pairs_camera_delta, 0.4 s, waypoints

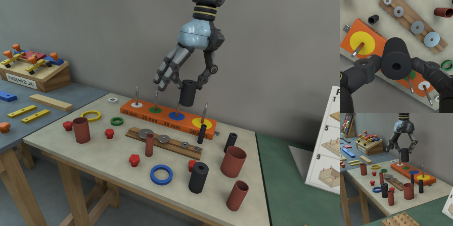R 63 -96 532, -15 87 48, -94 2 -33, 42, tips 0 -34 175, 30 98 175, 0 31 178, -30 98 175. Camera 384, 12 -86 -49

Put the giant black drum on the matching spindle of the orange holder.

position x=+85 y=-16 z=+62 rotation rx=+0.6 ry=-0.7 rz=-0.9 grip=-15 thumb thumb_x=+0 thumb_y=+12 thumb_z=-3 index index_x=+0 index_y=+0 index_z=+0 middle middle_x=+0 middle_y=-18 middle_z=-5 ring ring_x=+0 ring_y=+0 ring_z=+0
